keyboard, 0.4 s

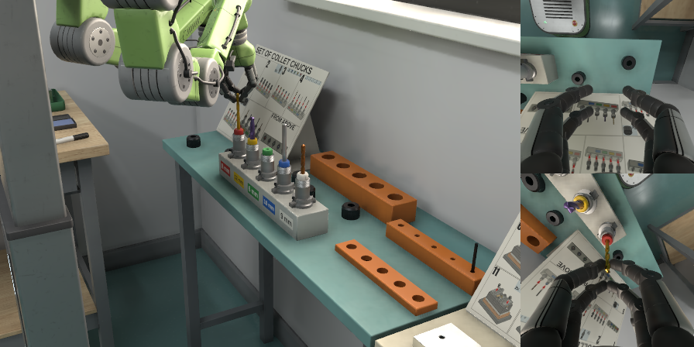R -58 432 1534, 3 97 26, -99 0 12, 3, tips 18 -8 146, 18 11 147, -18 5 146, -18 -6 146. L -142 468 1719, 1 100 0, -45 0 89, 42, tips 18 29 146, 18 -29 147, -18 -29 146, -18 29 146. Base. Camera 655, 0 39 92, 100 1 0

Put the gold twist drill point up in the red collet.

R> f19 x3 thumb 0 -5 2 index 0 7 3 middle 0 6 3 ring 0 -6 3 L> x1
